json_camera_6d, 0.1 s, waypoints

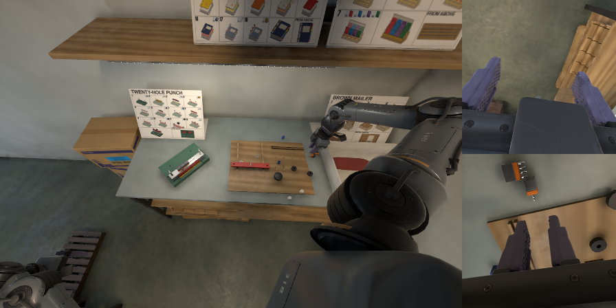R 463 -29 874, 0 53 85, -10 84 -53, 26. L -537 405 526, 0 53 85, 0 -85 53, 94. Base. Camera 812, 0 -53 -85
{"right": {"position": [0.463, -0.029, 0.874], "rotation": [0.995, 0.085, -0.052, -0.099, 0.843, -0.529], "gripper": 0.026}, "left": {"position": [-0.537, 0.405, 0.526], "rotation": [-1.000, 0.002, -0.002, -0.003, -0.846, 0.534], "gripper": 0.094}, "base": [0.000, 0.000, 0.000]}

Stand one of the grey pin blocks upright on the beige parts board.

{"right": {"position": [0.462, -0.029, 0.874], "rotation": [0.995, 0.085, -0.050, -0.099, 0.842, -0.530], "gripper": 0.026}, "left": {"position": [-0.538, 0.406, 0.524], "rotation": [-1.000, 0.002, -0.004, -0.004, -0.845, 0.534], "gripper": 0.094}, "base": [-0.014, -0.012, 0.000]}
